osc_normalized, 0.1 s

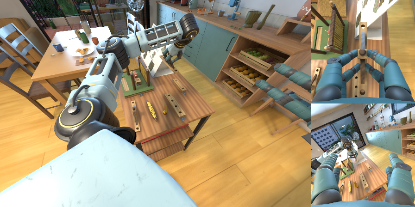R 439 5 386, 58 81 -7, 74 -56 -38, 112, tips 19 -66 131, 19 66 131, -19 66 131, -19 -66 131. L 565 465 223, 18 51 -84, 95 -32 1, 14, tips 18 14 131, 19 -16 131, -19 -11 130, -19 9 130. Base. Head 49 50. Camera 104 60 540, 42 49 -77, 76 -65 0

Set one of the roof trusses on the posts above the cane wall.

[0.000, 0.000, 0.000, 0.000, 0.000, 0.000, -1.00, 0.000, 0.000, 0.000, 0.000, 0.000, 0.000, 0.000, 0.000, 0.000, 0.000, 0.000, 0.000, -0.069, 0.132, 0.016, 0.000, 0.000, 0.000, 1.00, 0.000, 0.000, 0.000, 0.000, 0.000, 0.000, 0.000, 0.000, 0.000, 0.000, 0.000, 0.000, 0.000, 0.000, 0.000, 0.000, 0.000]
